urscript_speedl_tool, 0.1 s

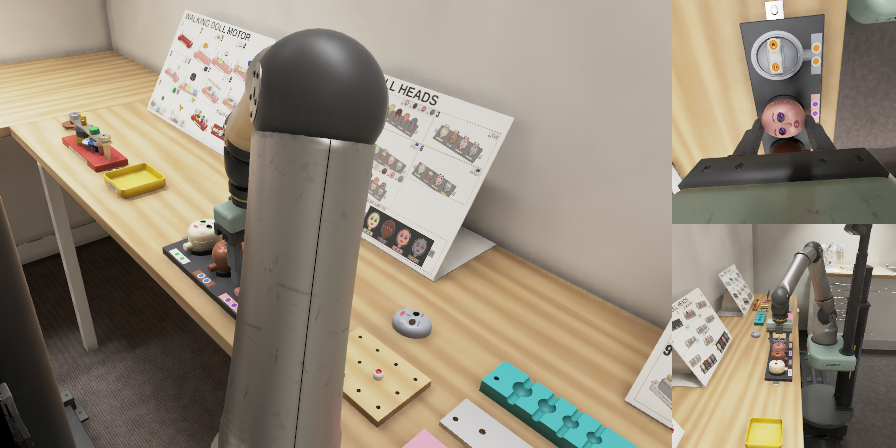R -100 504 694, 0 100 0, -74 0 -68, 59. Base. Camera 558, 3 52 86, 100 -5 0

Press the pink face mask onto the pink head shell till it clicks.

speedl(in_tool([0.000, 0.000, -0.031, 0.00, 0.00, 0.00]), a=5)
rq_move(143)
set_base([0.000, 0.000, 0.00])
